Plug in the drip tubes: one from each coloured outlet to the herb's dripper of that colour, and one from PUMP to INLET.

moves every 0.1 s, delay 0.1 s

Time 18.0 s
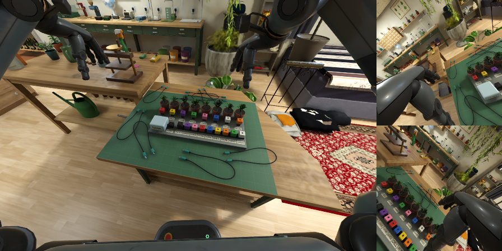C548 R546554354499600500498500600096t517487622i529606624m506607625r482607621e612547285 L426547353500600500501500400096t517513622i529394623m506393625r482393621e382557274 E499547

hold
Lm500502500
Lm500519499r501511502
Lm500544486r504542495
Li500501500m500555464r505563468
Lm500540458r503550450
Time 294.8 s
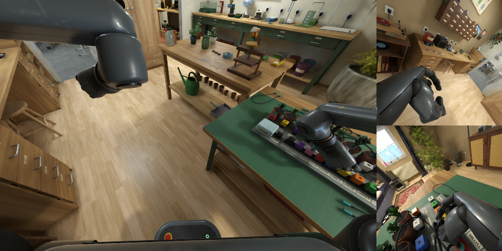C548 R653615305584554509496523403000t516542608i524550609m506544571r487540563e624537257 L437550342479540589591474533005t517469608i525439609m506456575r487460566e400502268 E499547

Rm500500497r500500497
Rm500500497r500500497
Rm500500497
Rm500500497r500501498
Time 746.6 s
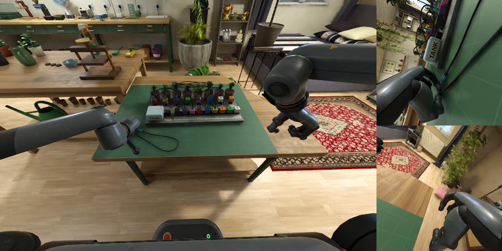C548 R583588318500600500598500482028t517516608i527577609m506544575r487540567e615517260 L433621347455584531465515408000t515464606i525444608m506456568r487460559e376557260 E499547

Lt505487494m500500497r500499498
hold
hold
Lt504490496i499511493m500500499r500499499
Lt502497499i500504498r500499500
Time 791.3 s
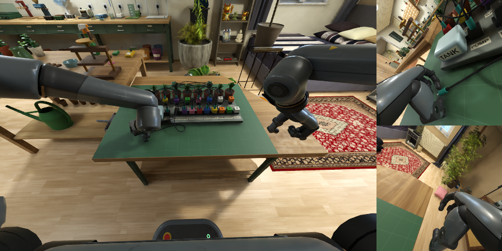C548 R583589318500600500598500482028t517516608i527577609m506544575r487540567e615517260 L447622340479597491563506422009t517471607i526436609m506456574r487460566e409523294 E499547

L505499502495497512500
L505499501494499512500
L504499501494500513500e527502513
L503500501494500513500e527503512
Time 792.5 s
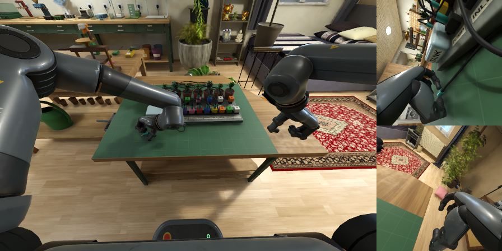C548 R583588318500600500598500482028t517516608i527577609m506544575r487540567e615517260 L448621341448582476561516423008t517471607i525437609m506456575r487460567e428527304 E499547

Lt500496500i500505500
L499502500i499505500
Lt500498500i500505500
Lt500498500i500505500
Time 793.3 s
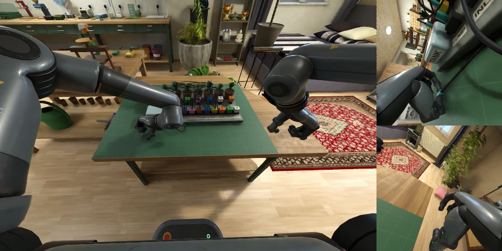C548 R583588318500600500598500482028t517516608i527577609m506544575r487540567e615517260 L448621341448582476561516423000t517466606i525443608m506456573r487460565e428527304 E499547

Lt503485493i499515491m500500497r500500497
Lm500500497r500500497
Lm500500497r500500497
Li499516490m500500497r500500497
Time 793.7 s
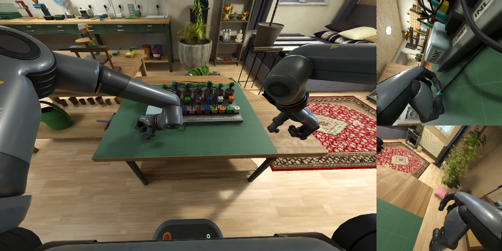C548 R583588318500600500598500482028t517516608i527577609m506544575r487540567e615517260 L448621341448582476561516423000t516465606i525443609m506456569r487460561e428527304 E499547

hold
L500500500m500500497r500499497
hold
Lm500500497
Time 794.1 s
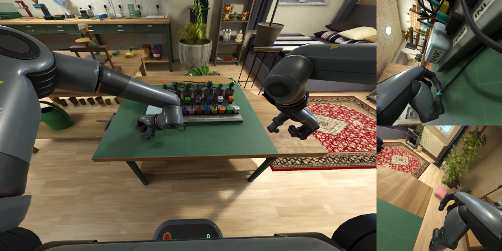C548 R583588318500600500598500482028t517516608i527577609m506544575r487540567e615517260 L448621341448582476561516423000t516465607i525443609m506456565r487459557e428527304 E499547

Lm500499498r500499499
Lt503487494i499514491
Lt501495498i499506497m500500501
Lt500501500i500499500r500501501
hold
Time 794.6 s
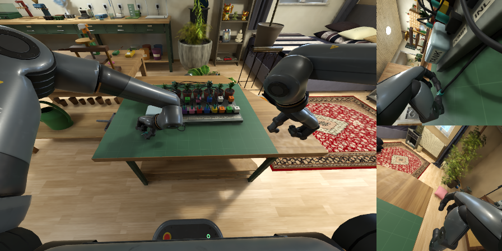C548 R583588318500600500598500482028t517516608i527577609m506544575r487540567e615517260 L448621341448582476561516423000t516466607i525443609m506455565r487458557e428527304 E499547

Lt500502500i500498500
Lt500503500i500497500
Lt500505500i500494500m500500501
Lt501505500i501492500m500501505r500501504
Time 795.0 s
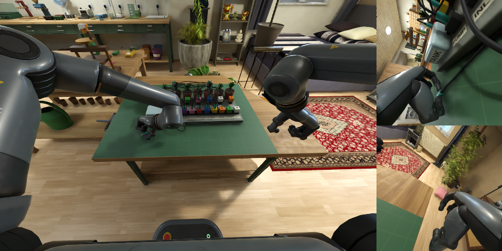C548 R583588318500600500598500482028t517516608i527577609m506544575r487540567e615517260 L448621341448582476561516423005t516469607i525440609m506455565r487459558e428527304 E499547

Lt501502501m500500506r500501506
Lt501500501i500498500m500500506r500501506
Li500501500m500500505r500500505
L500501500t501500500
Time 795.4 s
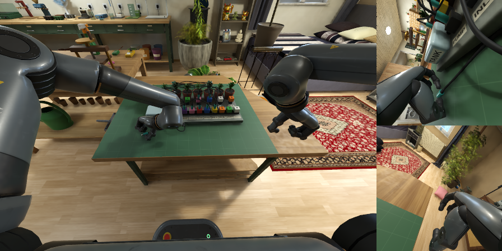C548 R583588318500600500598500482028t517516608i527577609m506544575r487540567e615517260 L448621341448582476561516423010t517471608i526435609m506456572r487460565e428527304 E499547

Lm500500502
L501502500m500500501
L503502501
L503501502
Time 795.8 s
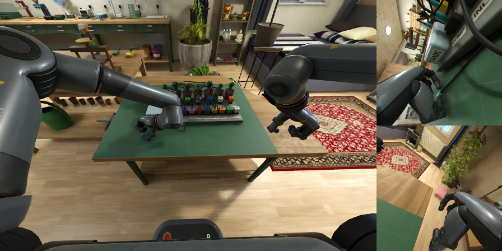C548 R583588318500600500598500482028t517516608i527577609m506544575r487540567e615517260 L448621342448582476561516423009t517471607i526436609m506456574r487460566e428527305 E499547

Lt502501501
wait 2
Lt501497500i500504500
L500502500t501496500i500505500
hold
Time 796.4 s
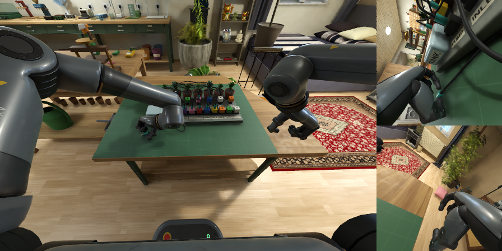C548 R583588318500600500598500482028t517516608i527577609m506544575r487540567e615517260 L449621342448582476561516423007t517470607i525438609m506456574r487460566e428527305 E499547

Li499505500
hold
Lt500498500i500504500
Lt500501500i500501500
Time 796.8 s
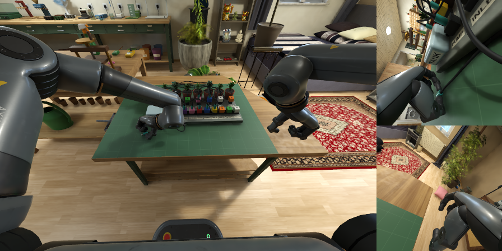C548 R583588318500600500598500482028t517516608i527577609m506544575r487540567e615517260 L449621342448582476561516423002t517467607i525442608m506456574r487460566e428527305 E499547

Lt501494497i500506497m500500498r500499499
Lt502488494i499511493m500500497r500500497
Lt502485493i499513492m500500497
Lt502487494i499513492m500500497r500500497
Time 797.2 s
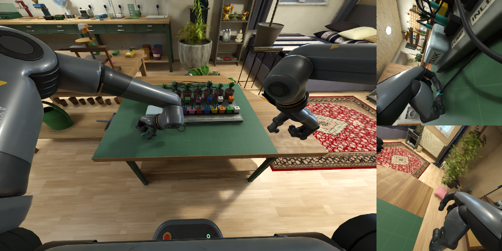C548 R583588318500600500598500482028t517516608i527577609m506544575r487540567e615517260 L449621342448582476561516423000t517466606i525443608m506456572r487460564e429527305 E499547

Lt503486494i499515492m500500497r500500497
Li499515491m500500497r500500497
Lm500500497r500500497
hold
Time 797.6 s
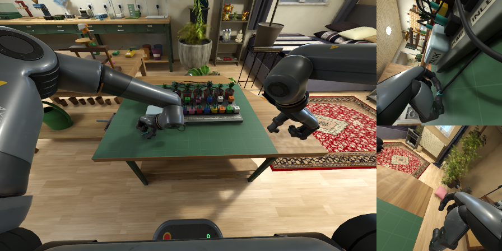C548 R583588318500600500598500482028t517516608i527577609m506544575r487540567e615517260 L449621342448582476561516423000t516465606i525443609m506456568r487460561e428527305 E499547

L500499500500500499500t504486493i499516490m500500497r500499498
L502493501501499497500
L505487503504497493500t504487494i499515491m500500497r500499498
L508485505507495489500t503491496i499511493m500499498r500499498
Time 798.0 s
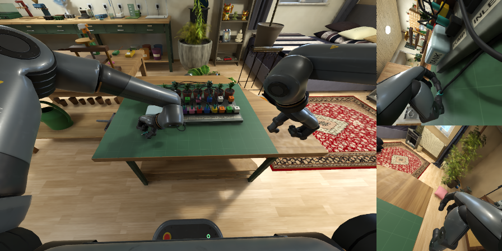C548 R583588318500600500598500482028t517516608i527577609m506544575r487540567e615517260 L450619342451584477563515424000t516465607i525443609m506456565r487459558e426525303 E499547

L510486506508494486500t503495498i500507495m500499498
L511487507509493486500r500499499
L511488508510493486500
L511489507511493486500r500499500
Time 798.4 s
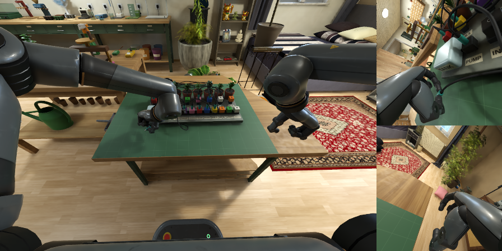C548 R583588318500600500598500482028t517516608i527577609m506544575r487540567e615517260 L455614345471595485572511432000t517466607i525443609m506455563r486458556e420522300 E499547

L512489507511493486500
L512489507511493486500
L512490507512494487500
L511490507512494488500
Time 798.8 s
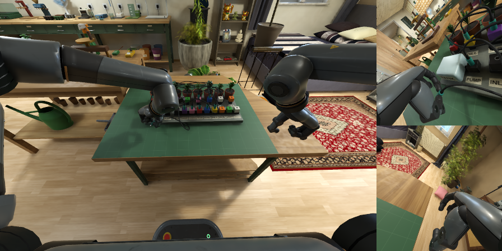C548 R583588318500600500598500482028t517516608i527577609m506544575r487540567e615517260 L460610349490599497580506440000t517466607i525443609m506455563r486457556e416521298 E499547

L511490507512493488500
L512491507513493488500
L512492507514493488500
L512493507514494489500
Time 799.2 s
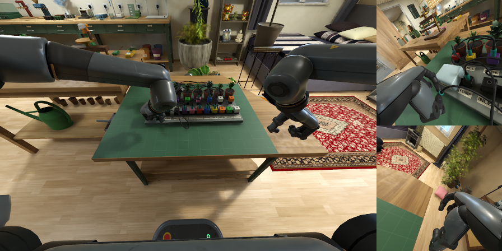C548 R583588318500600500598500482028t517516608i527577609m506544575r487540567e615517260 L467605353510598519587501451000t517466607i525443609m506455563r486457556e413521295 E499547

L512494507514494489500
L512495507514493489500
L512496507514493490500
L513496507515493491500
